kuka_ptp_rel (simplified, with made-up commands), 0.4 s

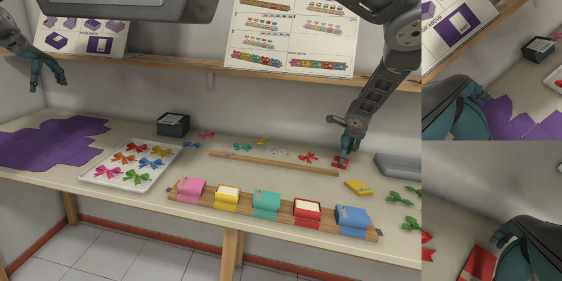R joints 51 62 -102 67 20 -13 85, 512 -525 39, 1 0 -100, 98 -21 1, 84, tips 15 -3 125, 24 96 126, 6 96 125, -10 40 66. L joints -61 0 58 137 72 -63 -42, 145 475 248, 1 -1 -100, -100 2 -1, 96, tips 15 12 123, 21 -106 124, 4 -106 125, -13 -107 122. Torso joints 528. Base. Camera -491 -363 476, 85 32 -41, 37 -93 5

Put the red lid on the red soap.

R: PTP_REL {A1 -3.52, A2 -3.28, A3 2.68, A4 -4.90, A5 -2.49, A6 1.81, A7 1.18}
R: GRIP(75.0)
R: SET_thumb({thumb_x -0.1, thumb_y 3.9, thumb_z 0.0})
R: SET_index({index_x 0.0, index_y -4.2, index_z 0.0})
R: SET_middle({middle_x 0.0, middle_y -5.2, middle_z 0.0})
L: PTP_REL {A1 -0.01, A2 -0.05, A3 -0.06, A4 0.03, A5 -0.04, A6 0.02, A7 -0.01}
